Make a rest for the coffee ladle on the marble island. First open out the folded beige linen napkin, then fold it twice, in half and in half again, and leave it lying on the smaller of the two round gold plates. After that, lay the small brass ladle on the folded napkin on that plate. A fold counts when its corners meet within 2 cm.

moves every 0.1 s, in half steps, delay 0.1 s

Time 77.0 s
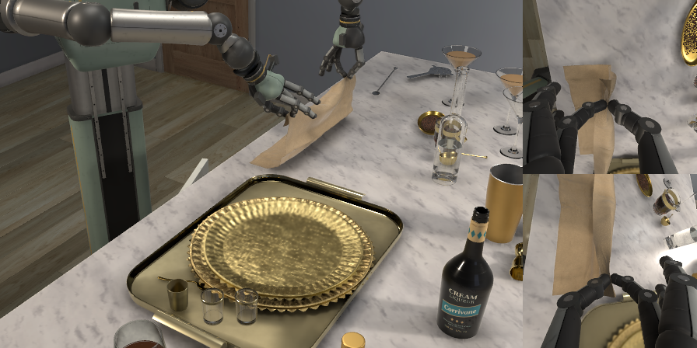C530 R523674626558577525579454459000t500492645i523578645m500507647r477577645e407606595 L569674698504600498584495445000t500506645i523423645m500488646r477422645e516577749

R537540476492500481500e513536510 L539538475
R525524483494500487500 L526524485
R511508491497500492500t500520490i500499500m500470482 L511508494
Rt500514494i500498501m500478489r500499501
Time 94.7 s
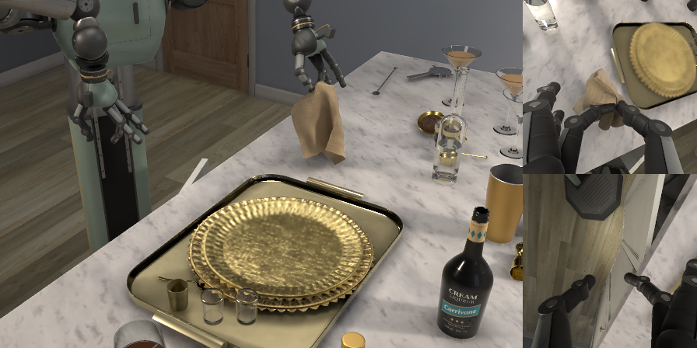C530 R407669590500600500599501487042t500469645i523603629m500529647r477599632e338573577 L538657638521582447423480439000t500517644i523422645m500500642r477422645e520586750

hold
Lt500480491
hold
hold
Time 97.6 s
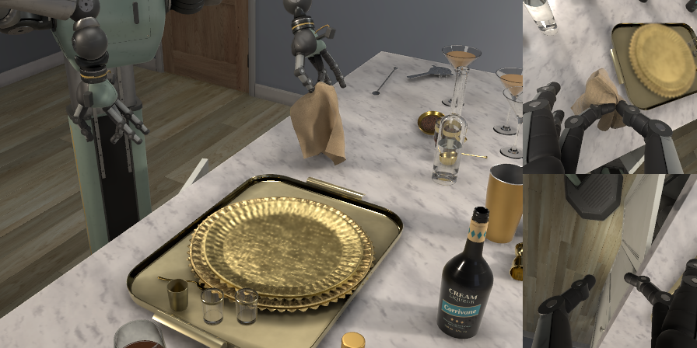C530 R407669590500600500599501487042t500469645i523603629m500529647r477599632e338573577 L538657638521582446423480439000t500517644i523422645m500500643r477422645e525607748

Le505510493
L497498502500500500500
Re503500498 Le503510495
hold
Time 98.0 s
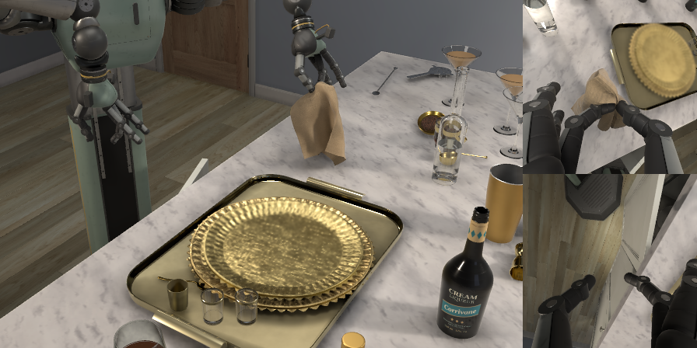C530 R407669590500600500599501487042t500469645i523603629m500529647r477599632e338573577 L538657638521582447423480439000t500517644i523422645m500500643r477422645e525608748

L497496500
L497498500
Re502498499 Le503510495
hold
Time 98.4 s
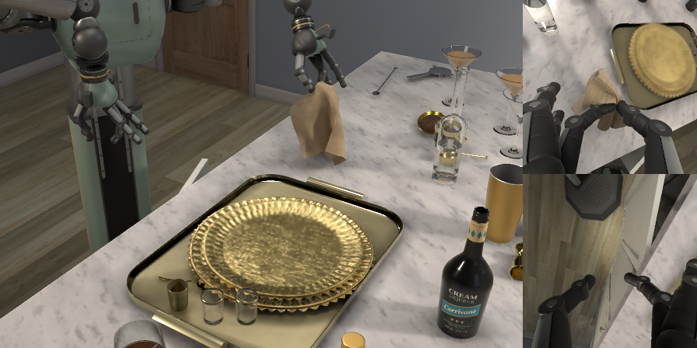C530 R407669590500600500599501487042t500469645i523603629m500529647r477599632e338573577 L538657638521582447423480439000t500517644i523422645m500500643r477422645e525610748

hold
hold
L497498502
Le502504496
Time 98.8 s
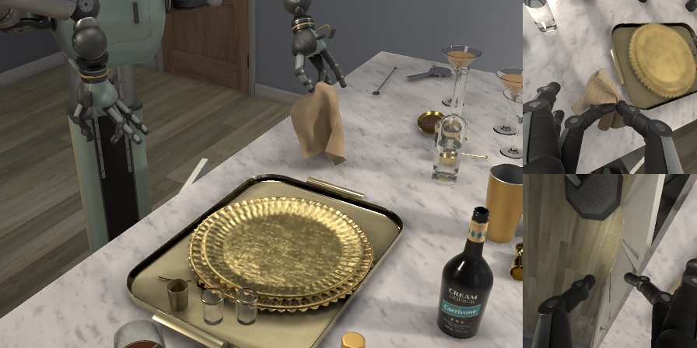C530 R407669590500600500599501487042t500469645i523603629m500529647r477599632e338573577 L538657638521582446423480439000t500517644i523422645m500500643r477422645e525610747

hold
L498496501e502502496
Le503500498
Le502500499
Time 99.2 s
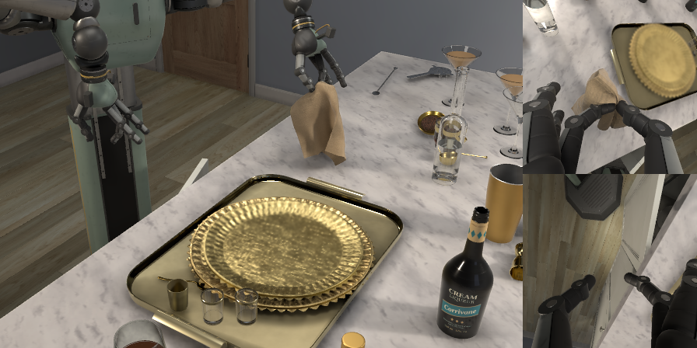C530 R407669590500600500599500487042t500469645i523603629m500529647r477599632e338573577 L538657638521582446423480439000t500517644i523422645m500500643r477422645e526611747

Le502500499
Le502500499
L497496502e503500498
Le503500498
Le503500495
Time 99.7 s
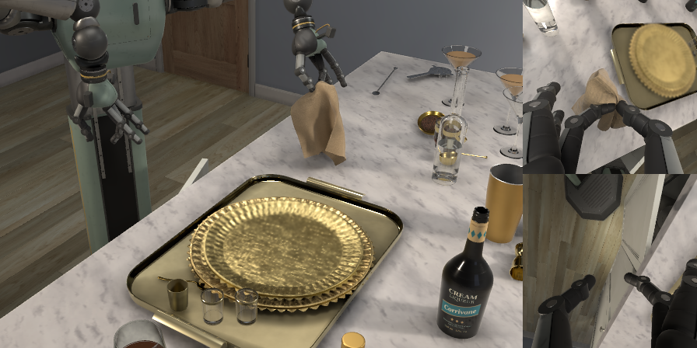C530 R407669590500600500599501487042t500469645i523603629m500529647r477599632e338573577 L538656638521582446423480439000t500517644i523422645m500500643r477422645e525611747

Le502500496
Le502500493
Le502500496
hold
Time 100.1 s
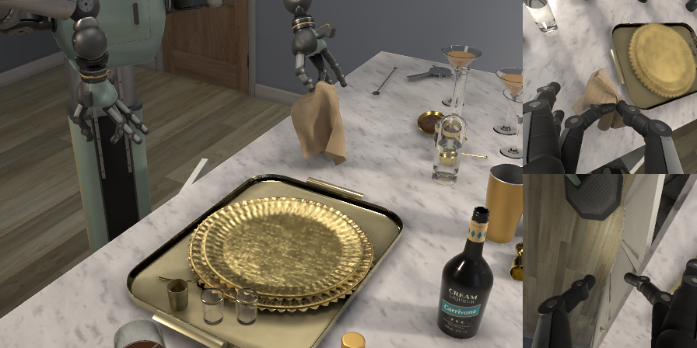C530 R407669590500600500599501487042t500469645i523603629m500529647r477599632e338573577 L538657638521582446423480439000t500517644i523422645m500500643r477422645e526611747

hold
hold
L506492482502502496500
L516486459505504493500
L528480435509508493500
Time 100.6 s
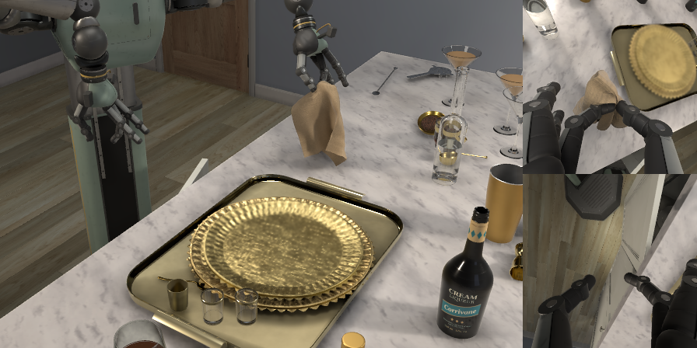C530 R407669590500600500599500487042t500469645i523603629m500529647r477599632e338573577 L540655634522582448422483440000t500517644i523422645m500500643r477422645e528610742

L537476417511512491500
L541472407513512490500
L541472404513512490500e517464382
L541476404511512489500e505448389
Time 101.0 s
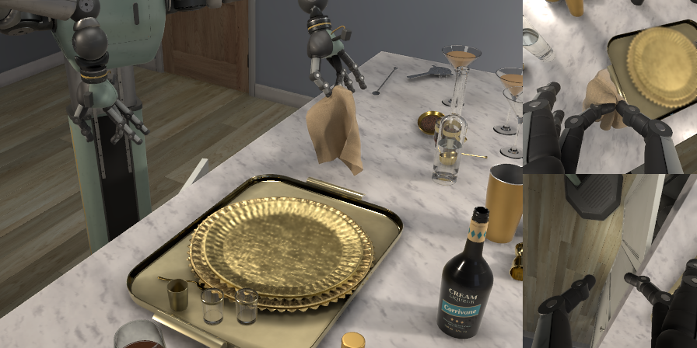C530 R407669589499600500599501487042t500469645i523603629m500529647r477599632e338573577 L549651614522586453416493447000t500517644i523422645m500500643r477422645e533604718

L544484404510510490500e493438391
L547494402508510491500e485446387
L547502402507510492500
L547508402508508494500e469474377
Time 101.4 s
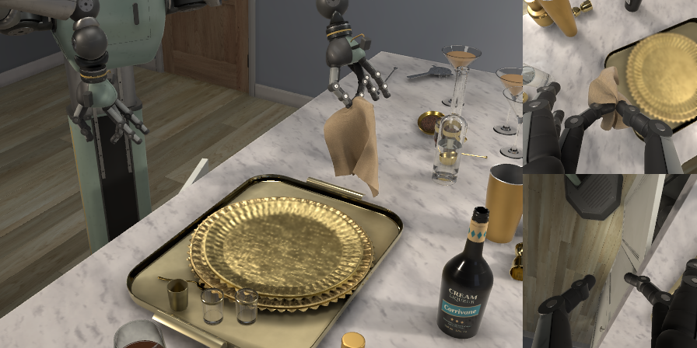C530 R407669590500600500599500487042t500469645i523603629m500529647r477599632e338573577 L560650592523588458411501454000t500517644i523422645m500500643r477422645e531593694

L544510404508508494500e456470369
L540506412506508495500e444472374
L536504423506506495500e431484374
L528508429505506493500e423502373
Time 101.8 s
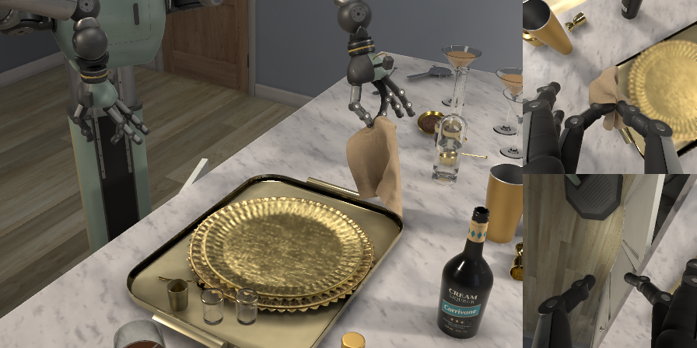C530 R407669589499600500599501487042t500469645i523603629m500529647r477599632e338573577 L570652573523590462409506459000t500517644i523422645m500500643r477422645e519587667

L506522434505506496500e418530376
L487538439507504499500e413558380
L459548448508504501500e429554413
L432556462507502502500e458540454
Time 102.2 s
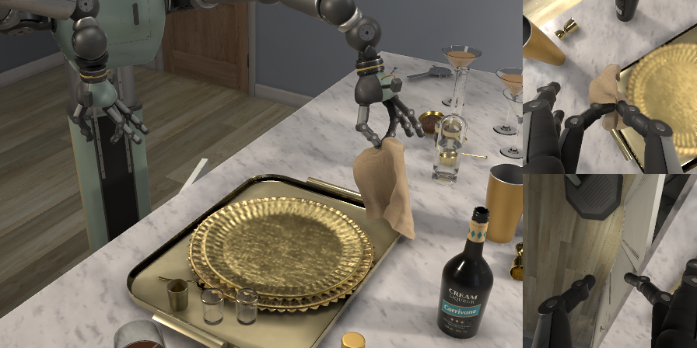C530 R407669589499600500599501487042t500469645i523603629m500529647r477599632e338573577 L568660559522592467407509463000t500517644i523422645m500500643r477422645e503595645

L415556473508500504500e471524469
L406550475508500504500e466518470
L400540470507500505500e460520465
L398538468507498505500
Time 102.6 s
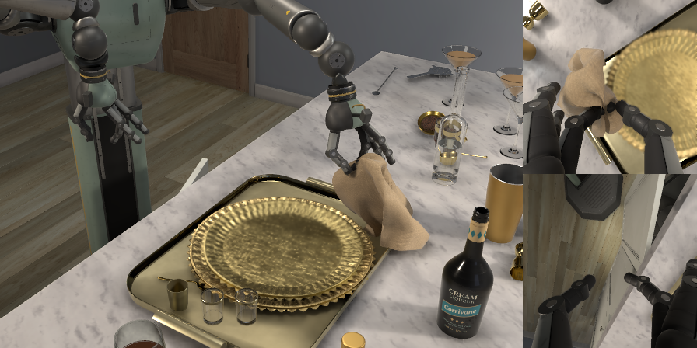C530 R407669590500600500599500487042t500469645i523603629m500529647r477599632e338573577 L548671552519594472407508464000t500517644i523422645m500500643r477422645e496598639

L398538468
L400538470501500502500
L400536470
L400538470
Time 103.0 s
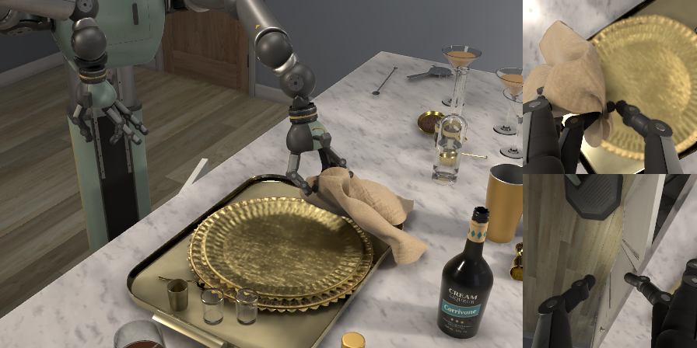C530 R407669589500600500599500487042t500469645i523603629m500529647r477599632e338573577 L527680543518595474407507463000t500517644i523422645m500500643r477422645e489600634

L411538474
L421542478
L437544481
L442548485
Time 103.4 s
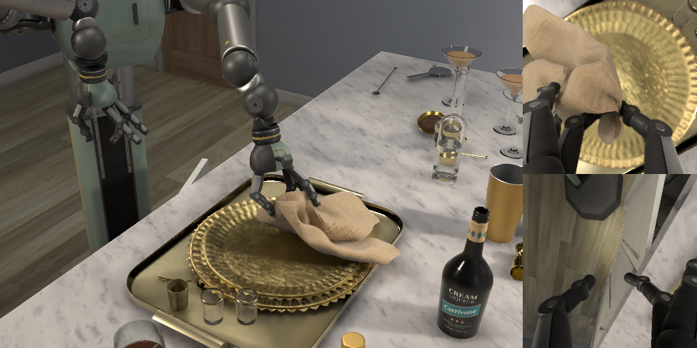C530 R406669589500600500599500487042t500469645i523603629m500529647r477599632e338573577 L510689537518595474407507463000t500517644i523422645m500500643r477422645e480606629

L445548485
L448548485
L453542489
L462532494
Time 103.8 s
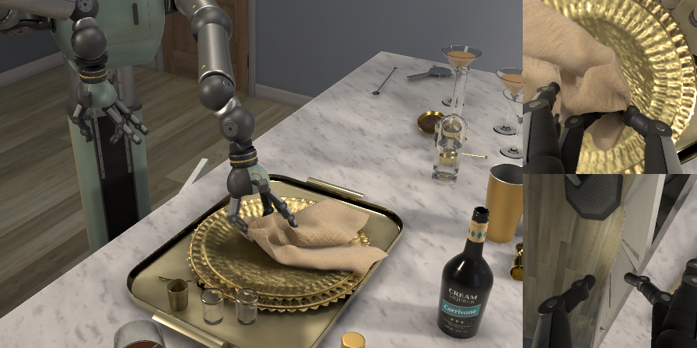C530 R406669589500600500599500487042t500469645i523603629m500529647r477599632e338573577 L499700532518595474407507463000t500517644i523422645m500500643r477422645e468616625

L477518500
hold
hold
L501498507
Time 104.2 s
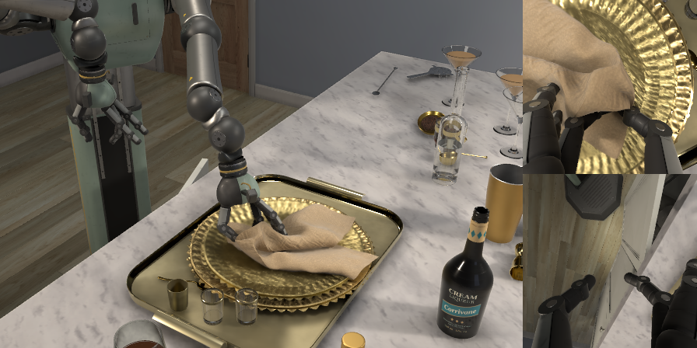C530 R406669589500600500599500487042t500469645i523603629m500529647r477599632e338573577 L496703531518595474407507463000t500517644i523422645m500500643r477422645e465619624

hold
hold
L499496508
hold
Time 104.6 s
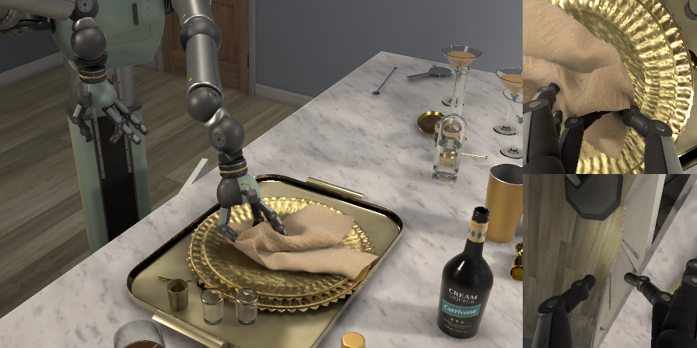C530 R406669589500600500599500487042t500469645i523603629m500529647r477599632e338573577 L496703531518595474407507463000t500517644i523422645m500500643r477422645e465620624

Lt500481492i500499500m500521487r500499500
Lt500488496i500490495m500509495r500490495
Lt500498500i500483490m500490502r500483491
Lt500503501i500482488m500481504r500486492
Lt500504501i500487491m500480504r500487491
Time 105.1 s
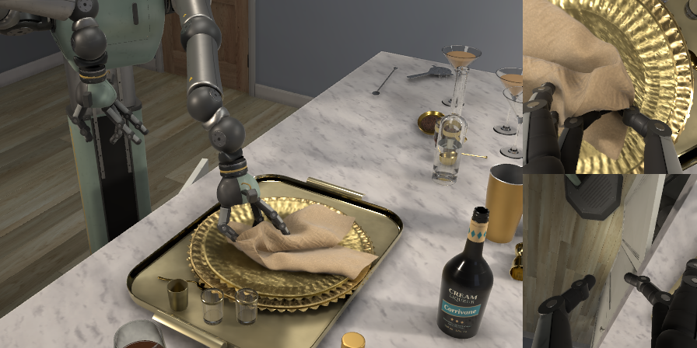C530 R406669589500600500599500487042t500469645i523603629m500529647r477599632e338573577 L496702531518595474407507463002t500516644i523410639m500496643r477410639e465619624

Li500491493m500487503r500492493
Li500494495m500495501r500493494
hold
hold
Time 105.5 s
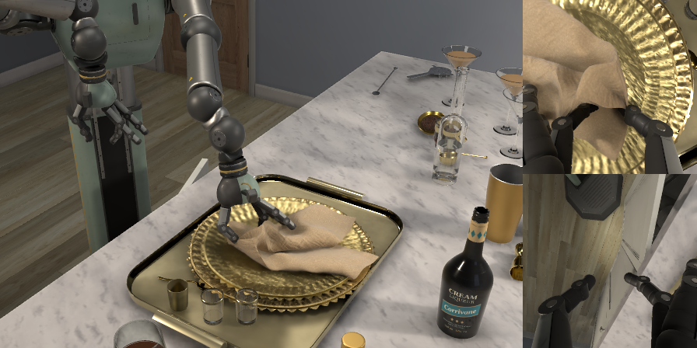C530 R406669589500600500599500487042t500469645i523603629m500529647r477599632e338573577 L496702531518595474407507463021t500520645i523399630m500481647r477402633e465619624

L498498507
L494498505r500496496
L485498504
L481496502500500500500
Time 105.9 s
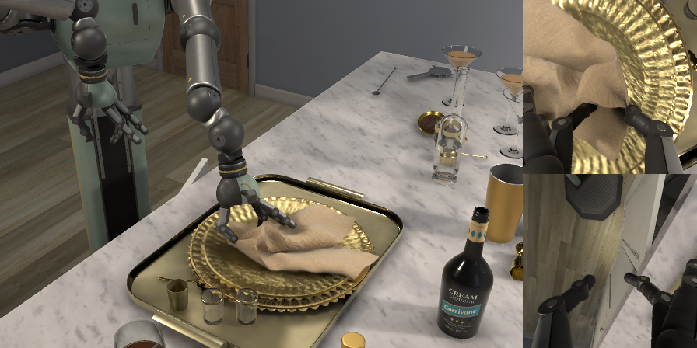C530 R406669589500600500599500487042t500469645i523603629m500529647r477599632e338573577 L495703531517595474407507464022t500520645i523398629m500481647r477401633e463620624

L478494502
L474488500
L480482500
L487476503r500496496
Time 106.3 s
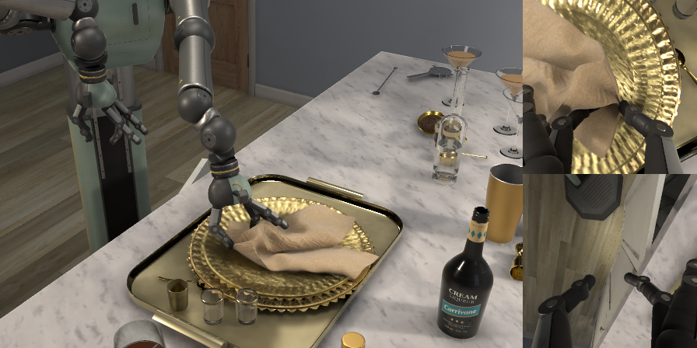C530 R406669589500600500599500487042t500469645i523603629m500529647r477599632e338573577 L490701529518595474407507464022t500520645i523398629m500481647r477402633e460620623

L492466506e507472499
L500462510e525450503
L506462518495498497500e554434511
L509462528489498496500r500496496e587438523
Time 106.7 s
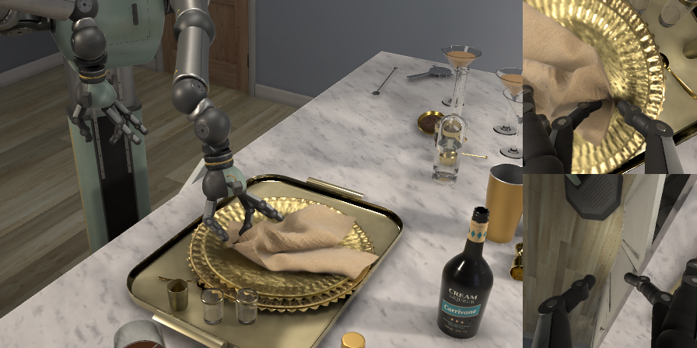C530 R406669589500600500599500487042t500469645i523603629m500529647r477599632e338574577 L489695529518595474407508463022t500520645i523398629m500481647r477402633e466609624

L511456537483498495500e605446537
L517450540482496494500e600450546
L521458555479496493500e603464556
L532460569477492493500r500496496e612476575
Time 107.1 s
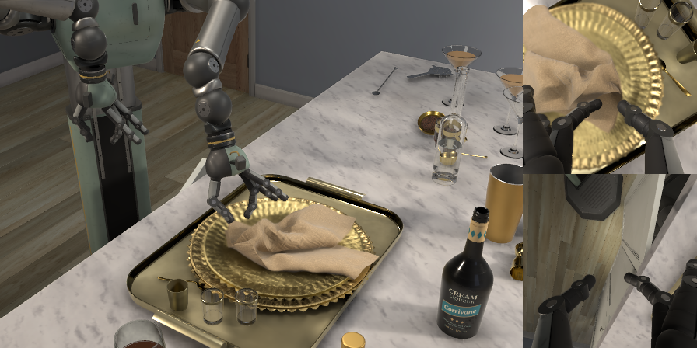C530 R407669589500600500599500487042t500469645i523603629m500529647r477599632e338573577 L492685536523590462409507460022t500520645i523398629m500481647r477402633e490597635

L543466581474490493500e605484578
L547470585474488493500e590484582
L546476584477488493500e576490580
L542480579478490495500r500496496e564498574
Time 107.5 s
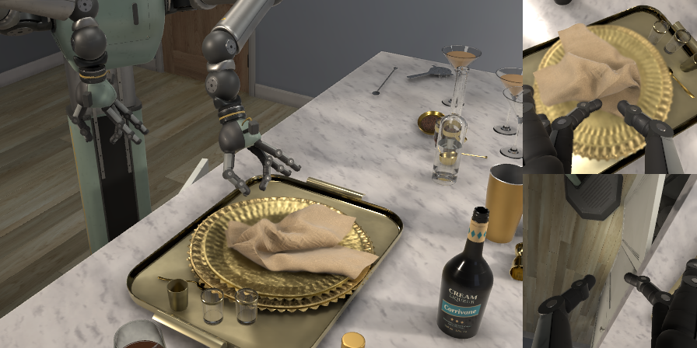C530 R407669590500600500599500487042t500469645i523603629m500529647r477599632e338573577 L502678553532579448413504451022t500520645i523398629m500481647r477403634e511593654

L534484565482492496500e547496562
L524488547488494497500e530498545
L513490526493496498500
L504498512
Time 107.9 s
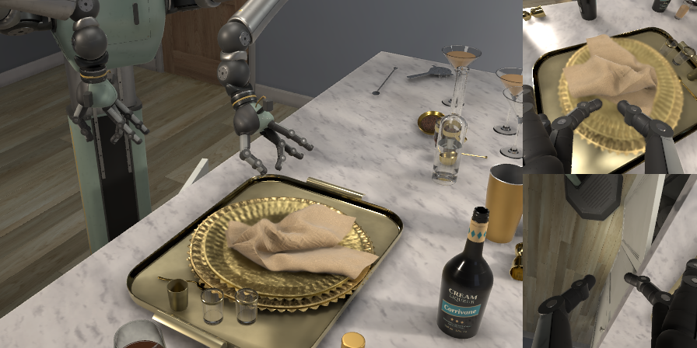C530 R407669590500600500599500487042t500469645i523603629m500529647r477599632e338573577 L509674565537571441416500446022t500520645i523398629m500481647r477403634e519592665

Lr500496497
hold
hold
Lr500496496
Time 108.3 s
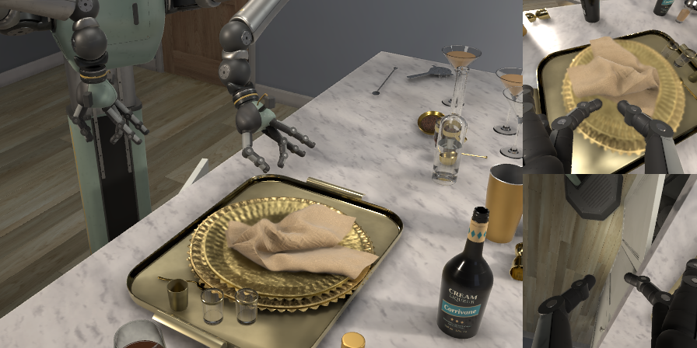C530 R407669589500600500599500487042t500469645i523603629m500529647r477599632e338573577 L509674565538571441416500446022t500520645i523398629m500481647r477401632e519592665

hold
L500498503r500496497
Lr500497498
Lr500497497
hold
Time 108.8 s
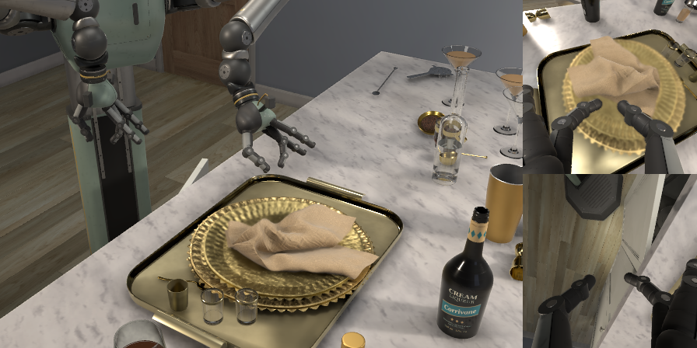C530 R407669589500600500599500487042t500469645i523603629m500529647r477599632e338573577 L509674565538571441416500446022t500520645i523398629m500481647r477398630e519592665

Lr500498498
L501496502t500501500m500499500
L517494505500506497500t500505500m500496500
L537490509502512496500t500506500m500495500
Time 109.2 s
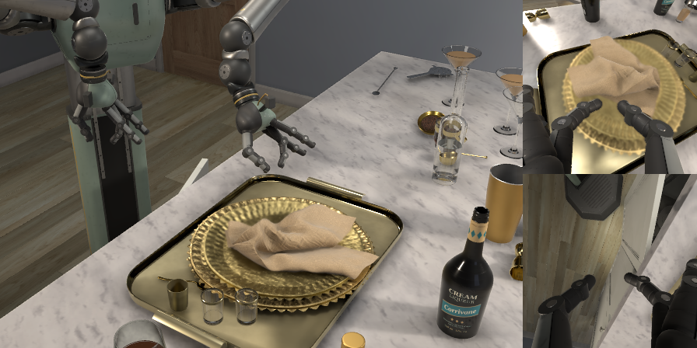C530 R407669589500600500599500487042t500469645i523603629m500529647r477599632e338573577 L510674565538571441415500447023t500521645i523398629m500480647r477399631e520592667

L562484515505518496500
L580478518505524496500
L592476519505530493500t500501500
L597476520507532492500
